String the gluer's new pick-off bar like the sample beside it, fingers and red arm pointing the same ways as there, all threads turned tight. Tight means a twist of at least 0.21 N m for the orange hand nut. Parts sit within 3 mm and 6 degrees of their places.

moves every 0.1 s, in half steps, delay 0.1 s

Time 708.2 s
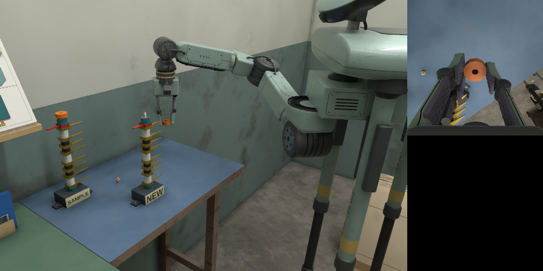C522 R466601534500600500599500515029e550562557

R484414413
R487420411
R486424405
R482434397
R481444393
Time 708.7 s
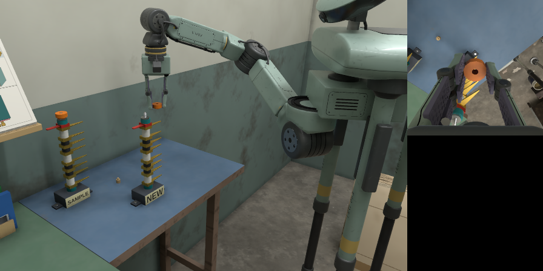C522 R461578509500600500599500515029e537548546

R482466404
R483486418e449502465
R487508445e459518485
R493524469e479516497
R497518488
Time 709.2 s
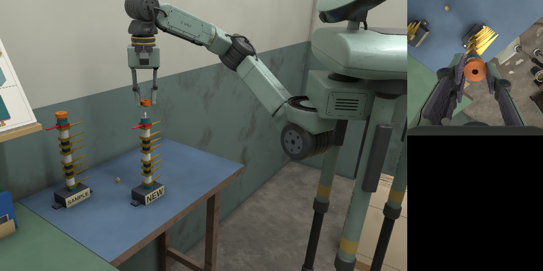C522 R457570485500600500599500515029e524544534

R500506498
hold
hold
R500502500
R500504500
R500506500
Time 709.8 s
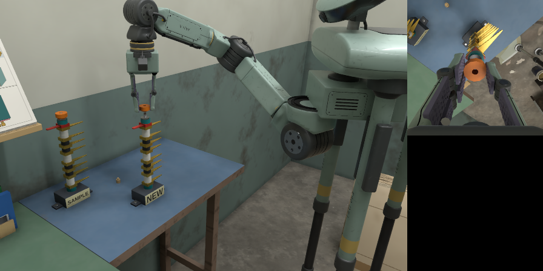C522 R456573484500600500599500515029e523545535

R500506500
R500506500
R500510500
R500512500
R500510500
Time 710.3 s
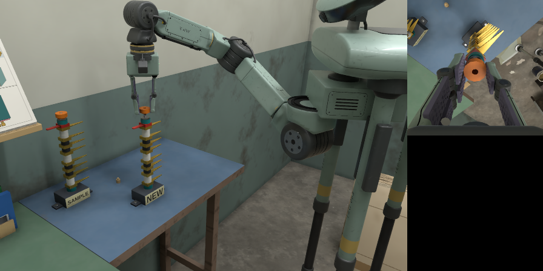C522 R456575484500600500599500515029e523546535

R500506500
R498504500
R500500500
hold
hold
hold
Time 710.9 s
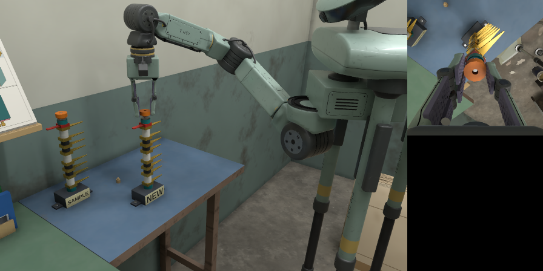C522 R456576484500600500599500515029e523547536

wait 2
R498500500500506502500
R498500500500516502500
R498500500500552500500
R498500500500590500500e505492497
R498500500500606500500e492510502
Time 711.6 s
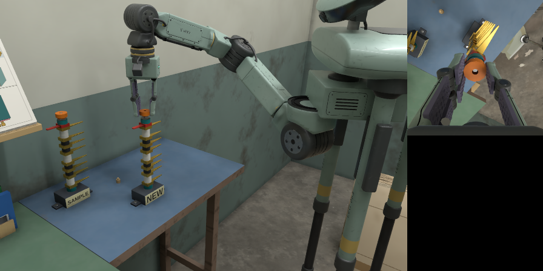C522 R456576484500600500599500487029e524545535

R498500500500610500500e496504501
R498500500500608500500e500498500
R498500500500610500500e503494497
R498500500502610500500e501496498
R498500500502610500500e494506499
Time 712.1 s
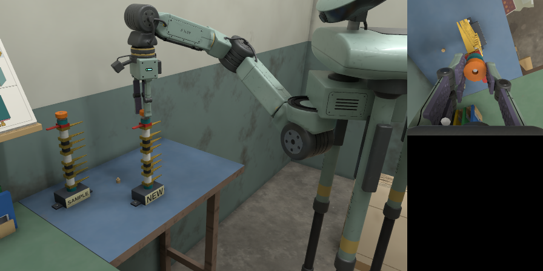C522 R457576484500600500539500408029e524545536

R498500500500608500500e496502501
R498500500500610500500e498500499
R498500500500608500500e503492495
R498500500500608500500e501496498
R498500500500610500500e494506499
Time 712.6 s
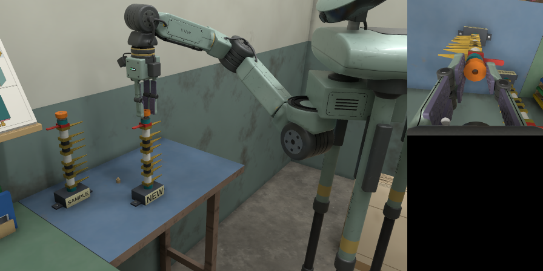C522 R457576484500600500440500420029e524545536

R498500500500610500500e496502499
R498500500500610500500e498500499
R498500500500610500500
R499500502500610500500e505490497
R499500502500600498510e501496498
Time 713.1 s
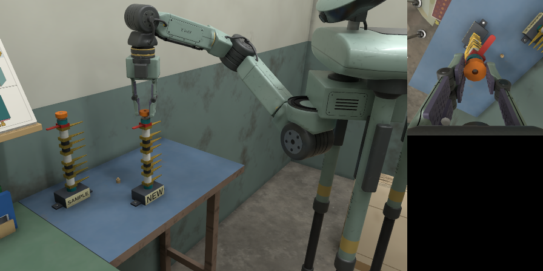C522 R456577484500600500401500512029e525544535

R499500502500560500500
R498500500500508500500
R500500498500452500500
R500500500500412500500
R500500500500396500500
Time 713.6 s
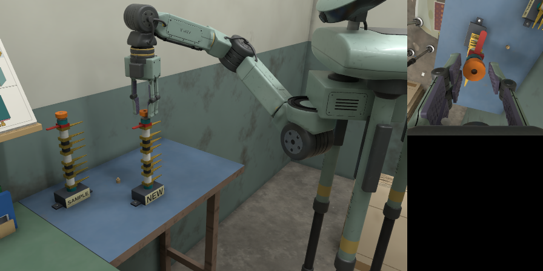C522 R456576484500600500403500523039e524545535

R500500500500392500500e471542507
R500502500500394500500
R500502500500392500500e486520501
R500500500500392500500e496506499
R502498500502396500500e504494499
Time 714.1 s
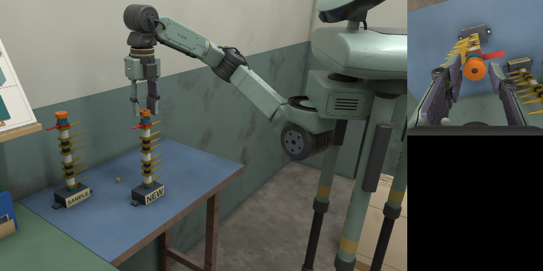C522 R456577484500600500430500429039e519554537

R500500500500392500500e498502500
R500500500500394500500e502496500
R500502500500394500500
R502500500500392500500e502498500
R500500500500394500500
